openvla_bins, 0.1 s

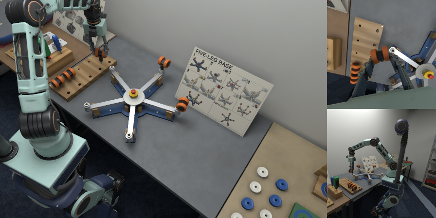R -334 -302 1318, -5 60 80, 99 12 -3, 52. Base. Camera 1091, 4 -59 -80

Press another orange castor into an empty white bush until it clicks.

138 128 126 130 106 98 80 128 128 128
